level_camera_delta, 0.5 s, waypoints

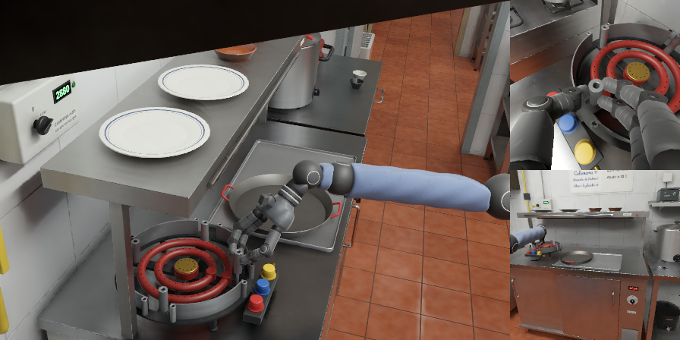R 17 924 1126, -60 66 -44, -57 3 82, 12, tips 0 -18 176, 15 18 178, -15 15 177. Base. Camera 1070, 3 51 86, 100 -5 0

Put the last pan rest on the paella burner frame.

R500506499500500500488t500508497i500491497m500497499 B500500500
